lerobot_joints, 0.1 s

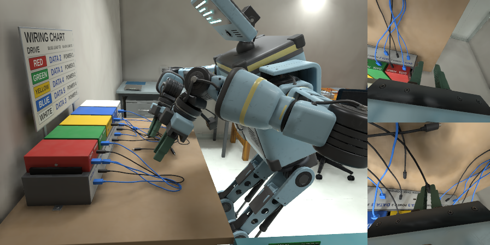R joints 107 22 -89 115 55 -76 61, 476 22 904, 41 29 -87, -57 82 1, 11. L joints 103 87 -66 131 75 -78 45, 450 390 1003, 49 1 -87, 0 100 1, 28. Torso joints 403. Base. Camera 458 948 1288, -11 -93 -34, -99 10 5
{"right_j1.pos": 106.9, "right_j2.pos": 21.6, "right_j3.pos": -88.8, "right_j4.pos": 115.1, "right_j5.pos": 54.8, "right_j6.pos": -75.9, "right_j7.pos": 61.1, "right_grip.pos": 10, "left_j1.pos": 102.9, "left_j2.pos": 86.6, "left_j3.pos": -65.5, "left_j4.pos": 131.3, "left_j5.pos": 75.3, "left_j6.pos": -77.7, "left_j7.pos": 45.5, "left_grip.pos": 25, "t1.pos": 403.4, "forward.pos": 0.0, "left.pos": 0.0, "turn_left.pos": 0.0}

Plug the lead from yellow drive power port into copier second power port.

{"right_j1.pos": 108.1, "right_j2.pos": 13.0, "right_j3.pos": -86.7, "right_j4.pos": 102.8, "right_j5.pos": 54.2, "right_j6.pos": -81.7, "right_j7.pos": 68.9, "right_grip.pos": 0, "left_j1.pos": 103.0, "left_j2.pos": 86.6, "left_j3.pos": -65.5, "left_j4.pos": 131.3, "left_j5.pos": 75.3, "left_j6.pos": -77.8, "left_j7.pos": 45.5, "left_grip.pos": 25, "t1.pos": 403.3, "forward.pos": -0.1, "left.pos": 0.0, "turn_left.pos": 0.0}
